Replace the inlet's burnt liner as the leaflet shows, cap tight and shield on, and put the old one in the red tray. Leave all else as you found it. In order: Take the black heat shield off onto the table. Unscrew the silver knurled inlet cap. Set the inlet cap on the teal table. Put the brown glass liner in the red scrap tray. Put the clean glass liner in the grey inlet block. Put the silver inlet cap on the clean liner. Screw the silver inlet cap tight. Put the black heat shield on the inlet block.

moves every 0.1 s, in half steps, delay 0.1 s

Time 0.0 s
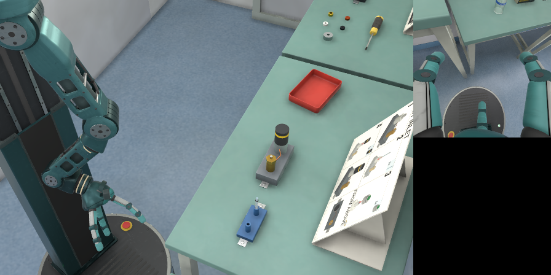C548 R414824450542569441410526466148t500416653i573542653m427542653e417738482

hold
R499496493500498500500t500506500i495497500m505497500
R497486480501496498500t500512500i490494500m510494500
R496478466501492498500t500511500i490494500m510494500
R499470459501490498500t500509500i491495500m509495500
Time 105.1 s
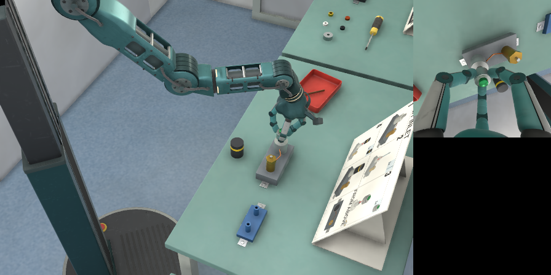C548 R540792513480598496405479477025t500480652i518510652m482511652e469726508

R498498499496500499500
hold
Rt500526487i469481477m530482478
R497498501499498502500t500514494i483489491m517490491
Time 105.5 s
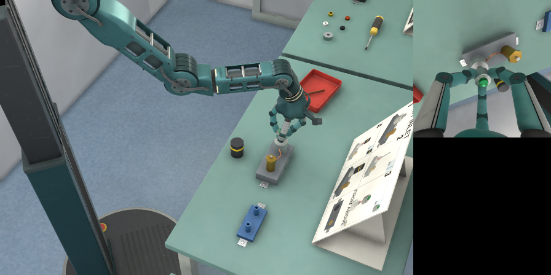C548 R540792513481598495405480477025t500479652i518510652m482510652e468726509

R498498499499496502500t500500499i499500500m500500501
R498500499499492502500t500499500i501500500m499500500
R497500501498486499500t500499500i501500500m499501500
R497500501498472499500t500499499i501501499m499501499
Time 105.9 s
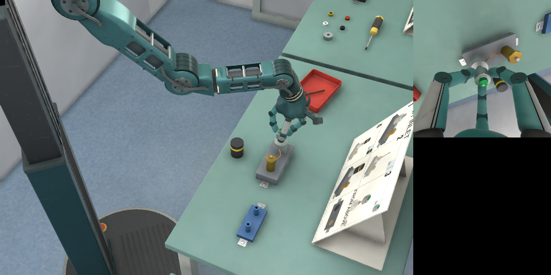C548 R540792513480598495406479474030t500477652i520512653m480511653e469726509

R497502501500454500500t500499499i501501499m498501499
R498500499499434502500t500493499i507504499m494504500
R500500500500414500500t500492500
R499500502500400500500i505503500
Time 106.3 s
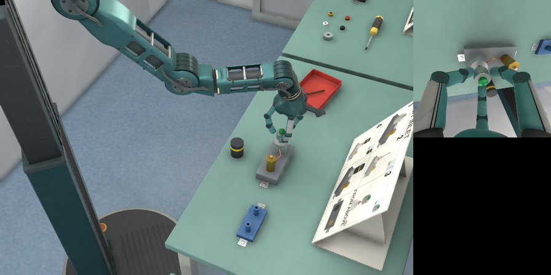C548 R539792514483598487423479440039t500472652i524514652m476514652e469725508

R497500501500396500500t500499500
R500500500500396500500t500501500
R498500499502396501500
R498500499502394501500
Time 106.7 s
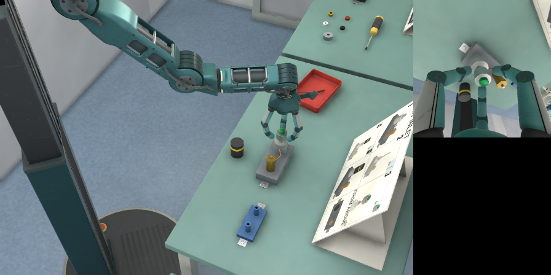C548 R539793514497598479485479403045t500469652i527516652m474515652e472723507

R498500499499396502500
R498500499499406502500
R498498499500422500500
R500498500500446500500
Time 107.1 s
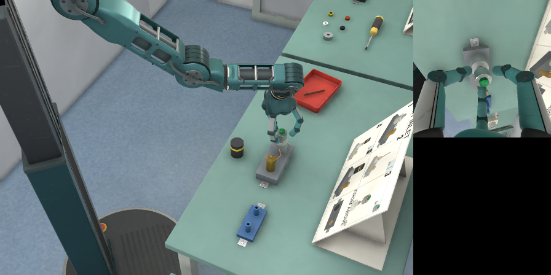C548 R539792513513598483557479421045t500469652i527516652m474515652e477718507

hold
R500500500500494500500
R500500500500500500500
hold
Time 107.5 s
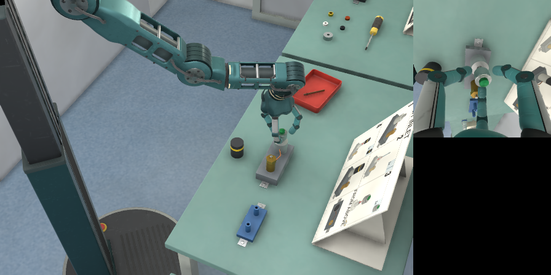C548 R539792514515598485566479428045t500469652i527516652m474515652e478717508

Rt500504500i496498500m504498500
R500500500
Ri496498500m504498500
Rt500503500i496498500m504498500
Rt500503500i496498500m504498500
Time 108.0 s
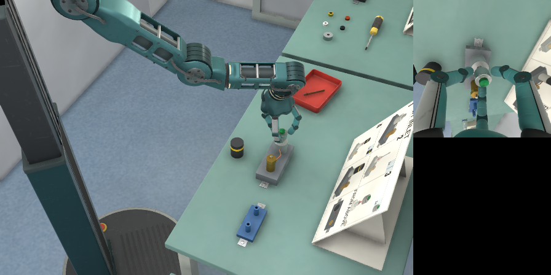C548 R539792514514598484566479428037t500473652i523514652m478513652e478717508

Rt500503500i496498500m504498500
Rt500503501i496498500m504498500
Rt500503501i501500500m502499500
Rt500504500m499500500
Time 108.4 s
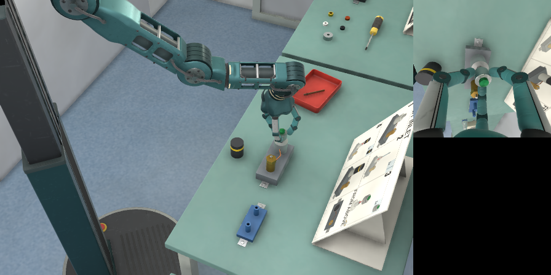C548 R539792513514598484566479428030t500476652i521512653m481511653e478717508

Rt500509496i487493494m512493494
Rt500518491i474485486m525486485
Rt500525485i467481477m533481476
R500500500500512500500t500524486i468482478m532482477
R502498501500534500500t500523487i469482479
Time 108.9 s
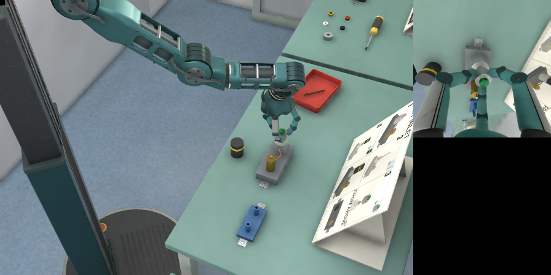C548 R539793514514598484565479427025t500480651i519511652m482510652e478717508

R502498501500562500500
R504498501500590500500
R504498500498606499500
R504498500499610497500
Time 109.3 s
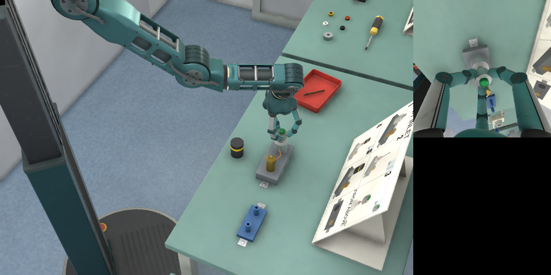C548 R539793514504598479521479404025t500480651i519511652m483510652e475720507

R503498499499610497500
R503498497501610498500
R503498497501612498500
R501498496498612499500
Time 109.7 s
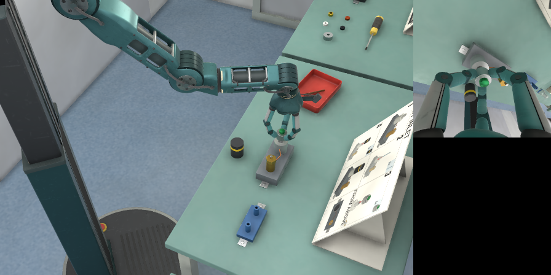C548 R540793514490598482454479414024t500480651i519511652m482510652e472723507

R501498496498602499500
R500500496498586499500
R501500496498558499500
R501500498500528500500
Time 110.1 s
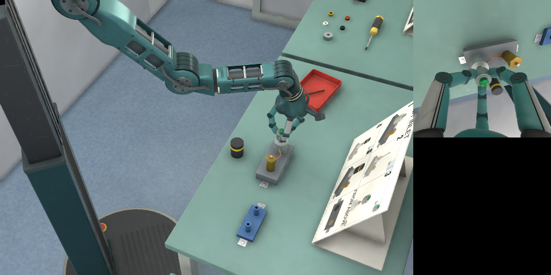C548 R540792514480598493409479465024t500480651i519511652m483510652e469725508

R500500500500510500500
Rt500522488i468483478
hold
Rt500511495i482491491m518490491
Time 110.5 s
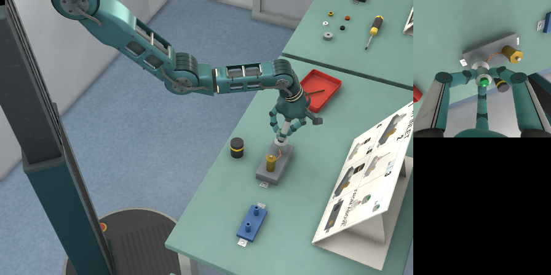C548 R540792514480598495405480476025t500480651i519511652m482510652e469726509

Rt500499500i499500500m501500500
R499500497i501500500m499500500
Rt500499500i501500500m499501500
Rt500499500i501501500m499500500
Rt500498500i502501500m499501500
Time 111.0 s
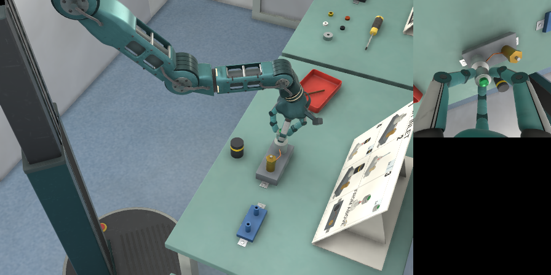C548 R540792513480598495405479477030t500477651i521512653m479512653e469725509

Rt500490500i507504500m491505499
Rt500482501i511507500m485508499
Rt500485501i511506500m488507499
Rt500493501m493504500
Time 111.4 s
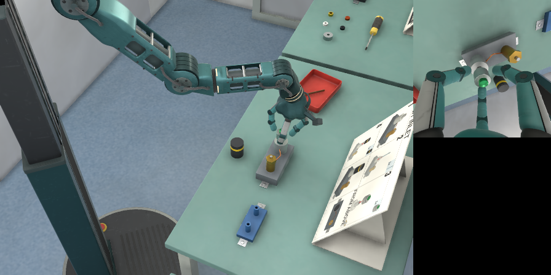C548 R540792513480598495405479477053t500464652i529517653m470517652e469726509

Rm498501500
hold
R500494500
R500486500
R497474501500498500500
